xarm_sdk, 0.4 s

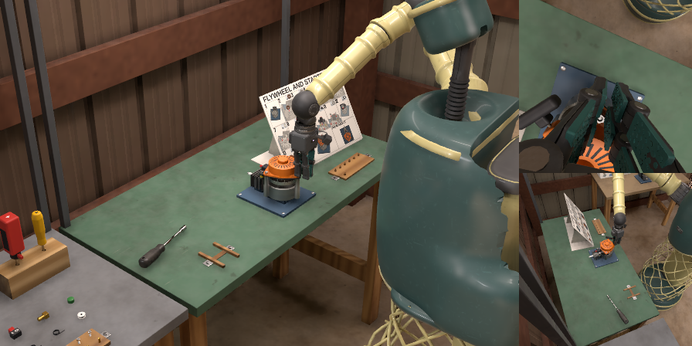R 583 -184 135, -1 0 -100, -7 100 0, 9. Base. Camera -509 1472 1279, 53 -69 -50, -79 -61 0
arm.set_servo_cartesian([583.3, -184.5, 135.4, 179.8, -0.5, -176.0])
arm.set_gripper_position(71)
base.move(0.0, 0.0, 0.0)

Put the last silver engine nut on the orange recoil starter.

arm.set_servo_cartesian([582.9, -184.2, 136.6, 179.8, -0.5, -176.0])
arm.set_gripper_position(148)
base.move(-0.1, 0.0, 0.0)
